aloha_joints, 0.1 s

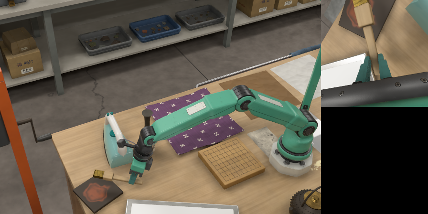R joints -31 53 60 51 24, 576 353 91, 24 15 -96, 14 -98 -12, 18. Camera 240 1253 1290, 19 -73 -66, -96 -28 2
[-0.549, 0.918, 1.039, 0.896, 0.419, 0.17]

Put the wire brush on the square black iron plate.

[-0.531, 1.093, 0.759, 0.993, 0.343, 0.00]
